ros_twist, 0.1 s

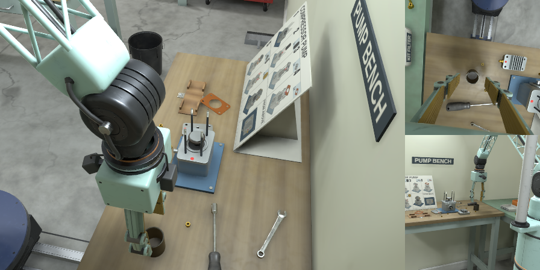R 869 -80 100, 0 0 -100, 0 100 0, 81. Base. Camera 1027 -374 725, -12 67 -74, 98 20 2

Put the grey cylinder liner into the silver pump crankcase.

twist: {linear: {x: -0.002, y: 0.005, z: -0.086}, angular: {x: 0.00, y: 0.00, z: 0.00}}
gripper: {position: 0.074}
cmd_vel: {linear: {x: 0.000, y: 0.000}, angular: {z: 0.00}}
